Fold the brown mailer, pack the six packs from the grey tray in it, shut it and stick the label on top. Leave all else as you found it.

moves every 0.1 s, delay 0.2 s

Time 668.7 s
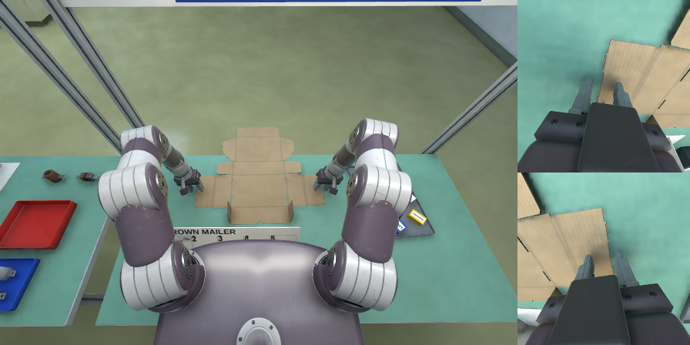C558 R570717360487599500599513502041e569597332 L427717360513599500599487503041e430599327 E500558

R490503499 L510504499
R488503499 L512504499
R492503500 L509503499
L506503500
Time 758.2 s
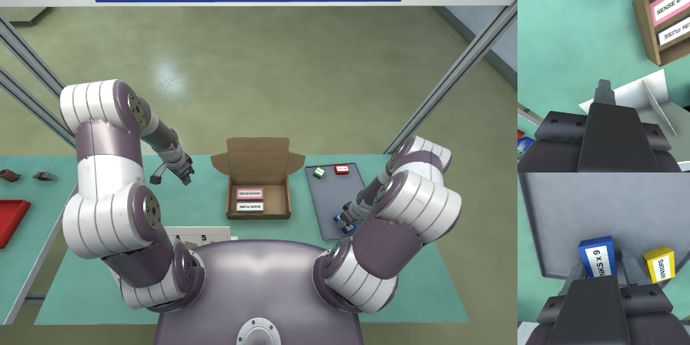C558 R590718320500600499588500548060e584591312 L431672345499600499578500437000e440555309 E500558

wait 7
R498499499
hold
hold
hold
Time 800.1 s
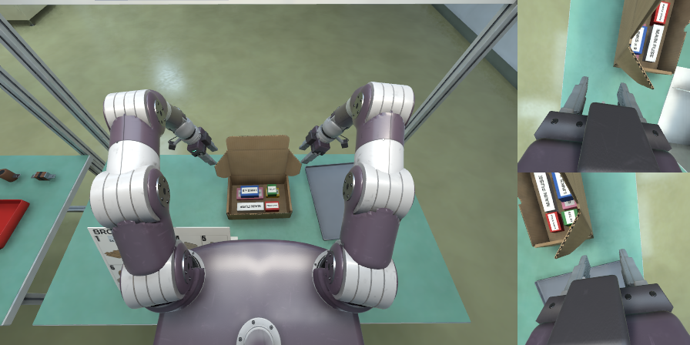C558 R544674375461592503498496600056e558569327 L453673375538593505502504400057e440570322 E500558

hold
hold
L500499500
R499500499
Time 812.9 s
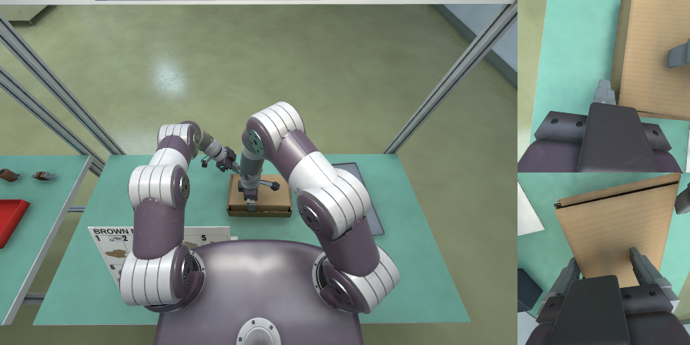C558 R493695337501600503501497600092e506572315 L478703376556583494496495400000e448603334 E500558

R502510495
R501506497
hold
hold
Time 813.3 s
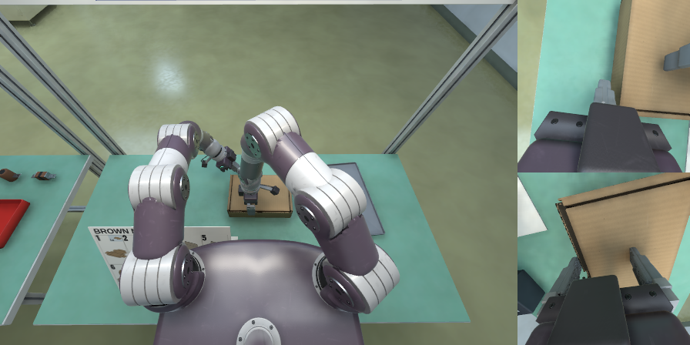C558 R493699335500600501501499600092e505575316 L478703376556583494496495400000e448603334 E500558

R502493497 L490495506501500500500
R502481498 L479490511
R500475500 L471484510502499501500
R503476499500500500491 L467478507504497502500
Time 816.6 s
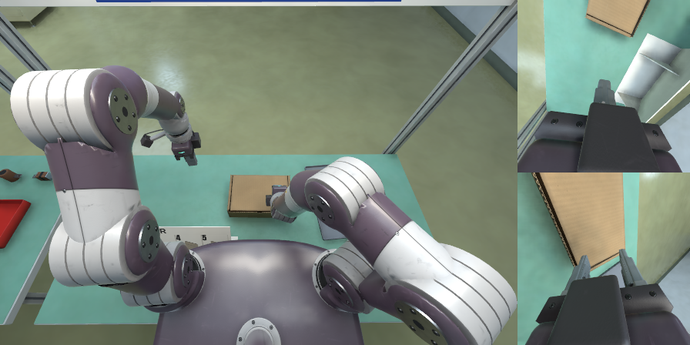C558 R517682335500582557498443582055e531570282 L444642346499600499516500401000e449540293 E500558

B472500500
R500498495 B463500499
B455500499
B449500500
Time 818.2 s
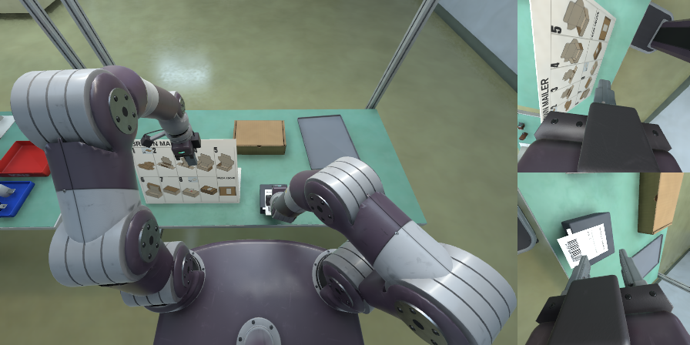C558 R517682336500582557498443582055e530570286 L444641347499600500516500401000e449540296 E500558

B478500500
B488500500
hold
hold
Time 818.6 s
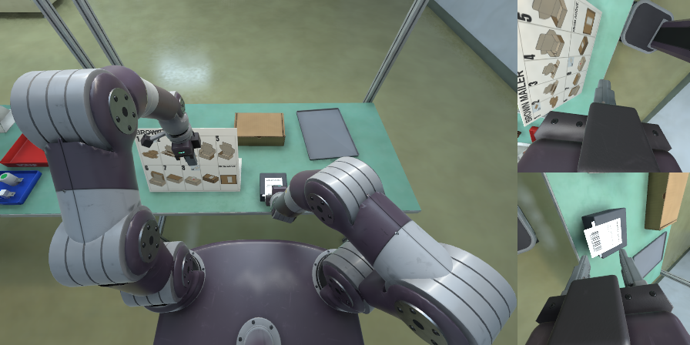C558 R517682336500582557498443582055e530570285 L444641347499600500516500401000e449540295 E500558

hold
hold
hold
R500508500
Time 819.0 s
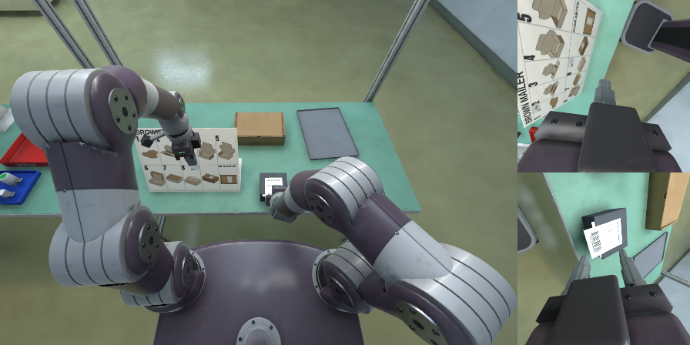C558 R517682335500582557498443582055e530570282 L444642346499600499516499401000e449540292 E500558

R500517504
R499522508500501501500
R499524509
R500523508e489520521
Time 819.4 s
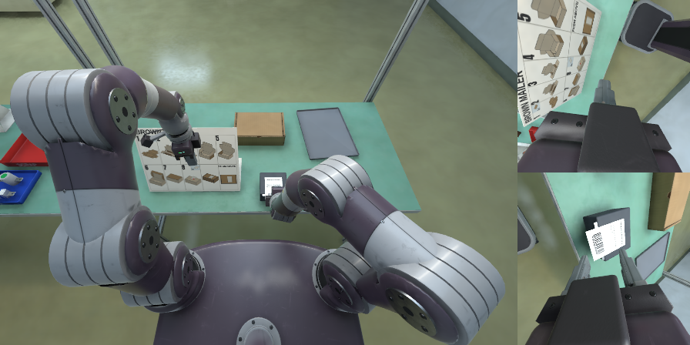C558 R517687337500582557499443582055e529573286 L444642346499600500516500401000e449540293 E500558

R500521507501500500500e490519520 Le500499500
R500519508e492518518
R500516510501500500492e495516517 Le500500499
R500511508e496511513
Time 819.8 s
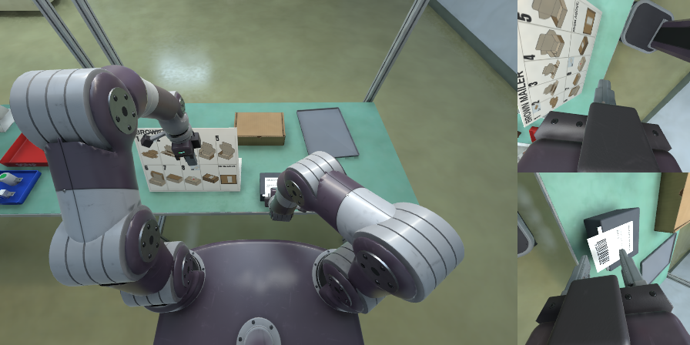C558 R517698341500582557499443582055e524581294 L444642346499600500516500401000e450540292 E500558

R501505504500500501482e497505509
R501500500
R500496500501500500485
R500494500
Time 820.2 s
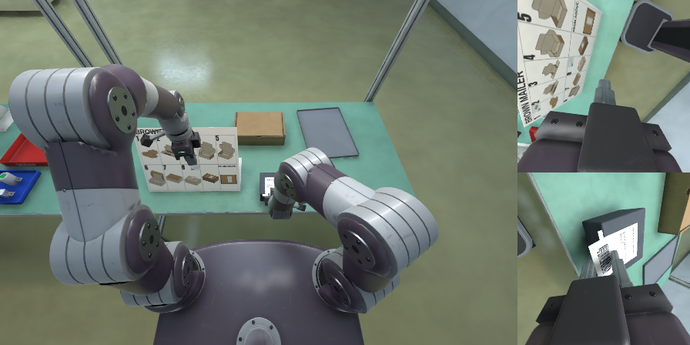C558 R517702344500582557500443582029e522586300 L444641346499600500516500401000e450540292 E500558

R500495502500500500492
R500494502500500500486
R500497500
R501500498
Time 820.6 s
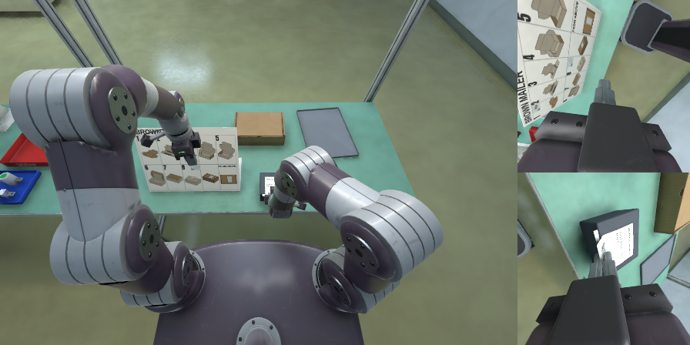C558 R516699344500581558500442581006e522584300 L444641346499600500516500401000e449540293 E500558

hold
hold
hold
hold
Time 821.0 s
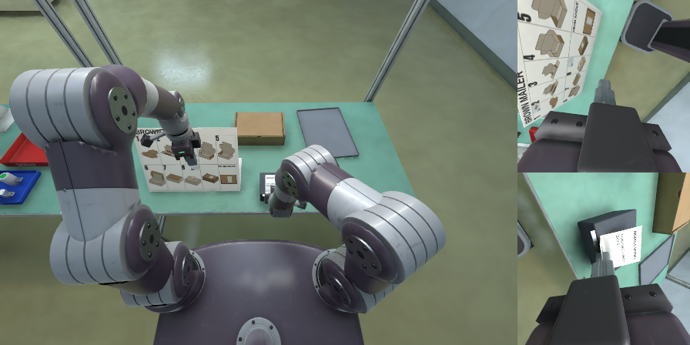C558 R517698345500581558500442581000e523583299 L444641346499600499516500401000e450540293 E500558

R501495499
R501490501499500500500
R500485503
R500483504
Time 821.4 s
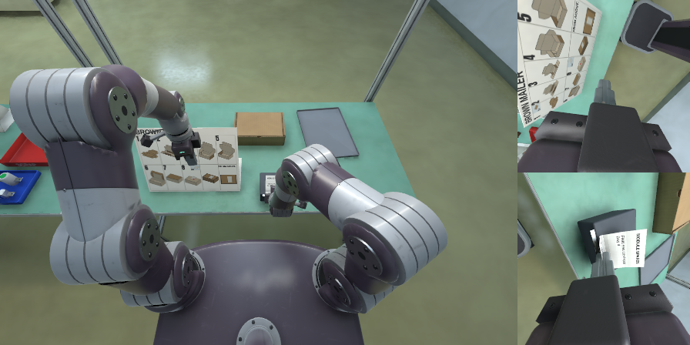C558 R517697345500582558500442582000e523582299 L444642346499600499516500401000e450540292 E500558

R500482506
R500480507
R501476508
R501472510
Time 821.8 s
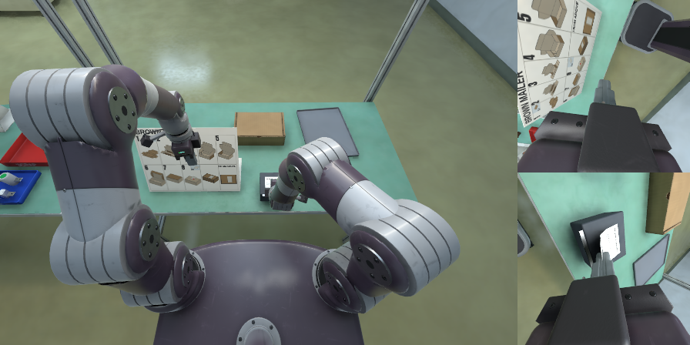C558 R516690347500582558500442582000e525576298 L444641346499600499516500401000e449540293 E500558

R501472510
R501474511
R501477511
R500480511
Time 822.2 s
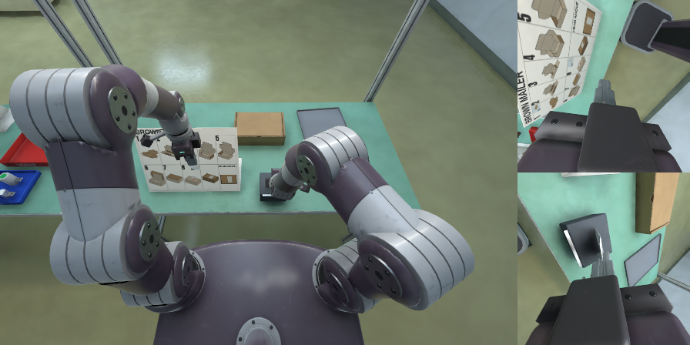C558 R517678352499582557500443582000e528567296 L444641346499600499516500401000e449540293 E500558

R496488511
R493496512
R490499512500501500500
R490500511
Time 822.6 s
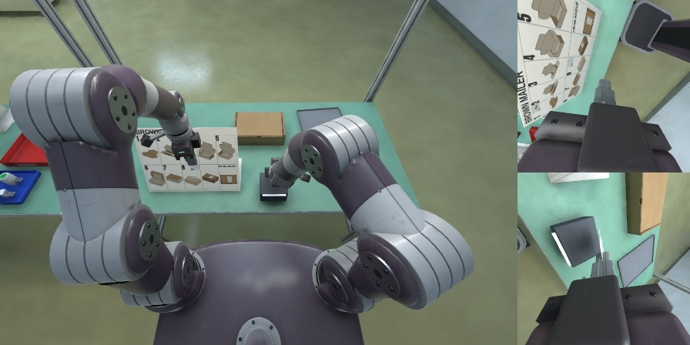C558 R515671357500582557500443582000e529561296 L444641346499600499516500401000e449540293 E500558

R494500506
hold
R500498499501500500500
hold
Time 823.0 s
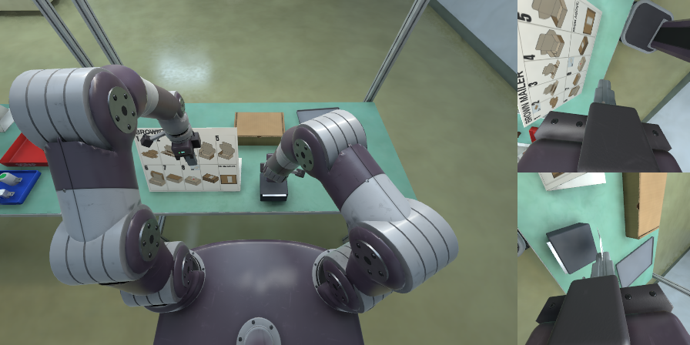C558 R512672361500582557501443582000e526562299 L445642346499600499516500401000e450540292 E500558

hold
hold
B505500500
B513500500
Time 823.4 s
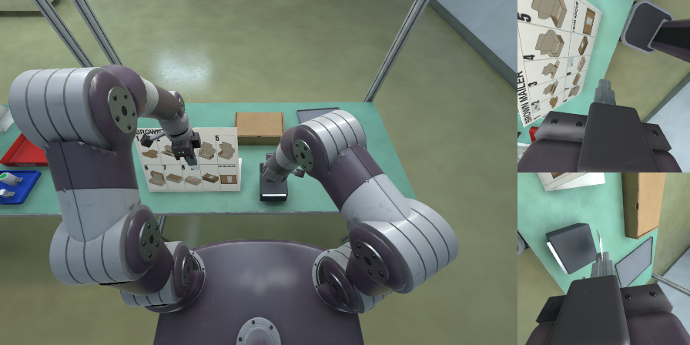C558 R512672361500582558500442582000e526562300 L444641346499600499516500401000e449540293 E500558

B523500500
B532500501
B540500501
B547501501
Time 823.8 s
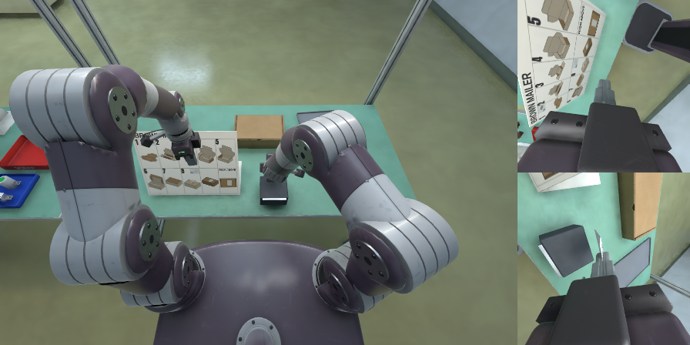C558 R512671362500581558500442581000e526562300 L444641347499600500516500401000e450540293 E500558

B553501501
B557500501
B561500501
B563500501
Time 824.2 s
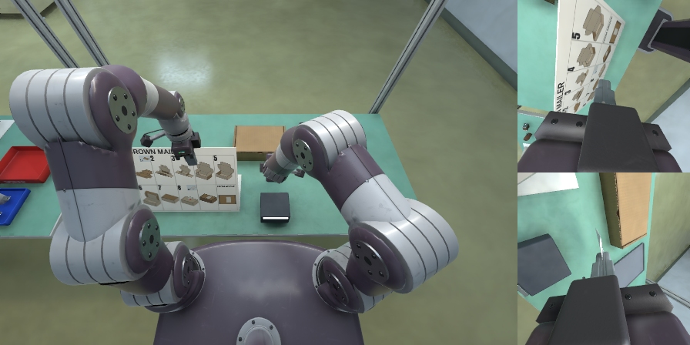C558 R512671361500582558500442582000e526562297 L444641346499600500516500401000e450540290 E500558

B563500501
B561501501
B558501501
B554500501
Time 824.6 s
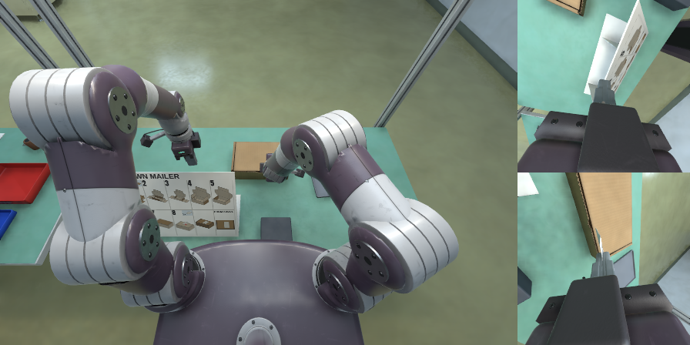C558 R512672361500582558500442582000e526562296 L444642346499600499516499401000e449540289 E500558

B548500501
B541500501
B533500501
B525500500
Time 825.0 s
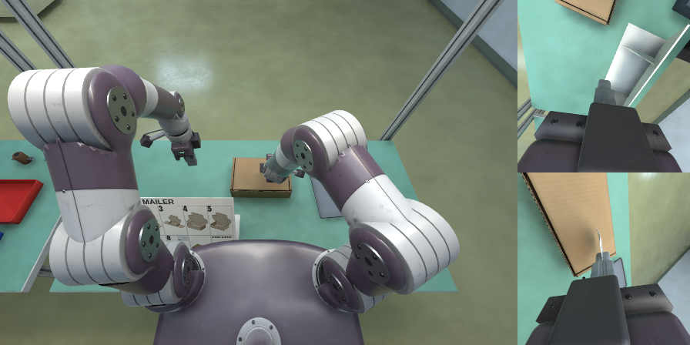C558 R512672360500582557500443582000e526562296 L444642345499600499516499401000e450540289 E500558

B516500500
hold
hold
hold
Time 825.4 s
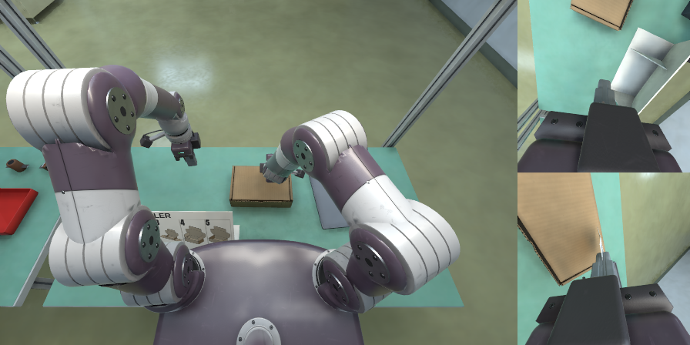C558 R512672360500582557500443582000e526562297 L444642345499600499516499401000e450539290 E500558

R492500500 L508508504502499495500 B500500500
R484502504500501500500 L515518512504497490500
R480503506 L517524516506496486500
R480503504 L519524516507495483500
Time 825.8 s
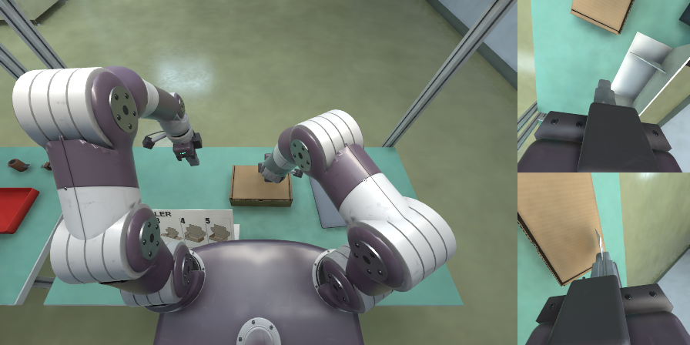C558 R509671362500582558501442582000e525562301 L447644348504600501517501402000e449540294 E500558

R487504500 L520525515508494482500
R495506498 L522526515509494481500
R500509498 L524527517510494480500
R501513498 L524528519510493479500
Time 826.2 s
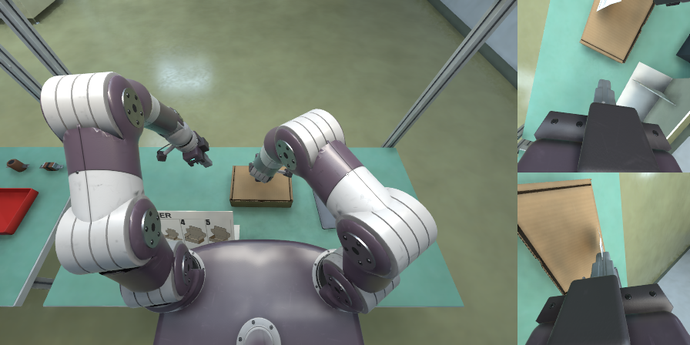C558 R503674362501582558501442582000e519564302 L455655354527595512526505403000e447547300 E500558

R500513494 L523528521510493480500
R500513488 L523527520509494481500
R500513484 L523527518509494483500
R500514483 L524525517509494484500
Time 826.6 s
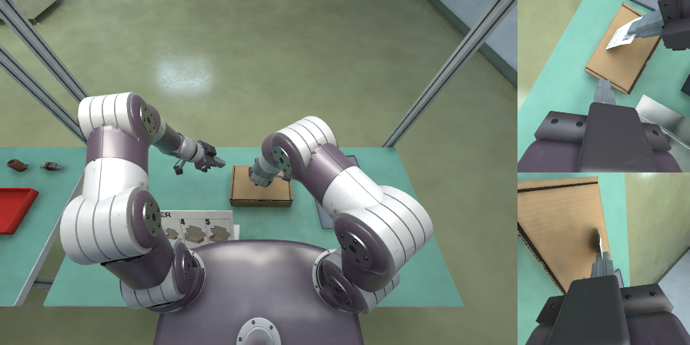C558 R503679361501582558501442582000e518569303 L464667362549583525535508407000e442561309 E500558

R501516483 L525525517507495486500
R501518486 L524524516505496490500
R501518490 L524522514504497494500
R501517492 L526520512503498496500
